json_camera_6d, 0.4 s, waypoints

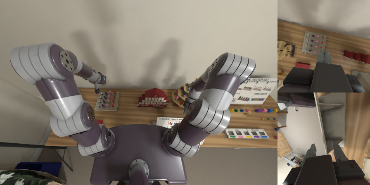R 353 165 665, 0 88 47, 1 -47 88, 56. L -272 -75 717, 1 14 99, 100 0 -1, 4. Base. Head 0 57. Camera 936, 0 -54 -84
{"right": {"position": [0.353, 0.165, 0.665], "rotation": [-1.000, -0.003, 0.005, 0.006, -0.470, 0.883], "gripper": 0.056}, "left": {"position": [-0.272, -0.075, 0.717], "rotation": [-0.003, -0.991, 0.136, 1.000, -0.004, -0.006], "gripper": 0.004}, "base": [0.000, 0.000, 0.000], "head": [-0.001, 0.994]}

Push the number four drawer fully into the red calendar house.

{"right": {"position": [0.351, 0.209, 0.688], "rotation": [-1.000, -0.003, 0.005, 0.006, -0.469, 0.883], "gripper": 0.056}, "left": {"position": [-0.272, -0.075, 0.717], "rotation": [-0.003, -0.991, 0.136, 1.000, -0.004, -0.006], "gripper": 0.007}, "base": [0.000, 0.000, 0.000], "head": [-0.001, 0.994]}
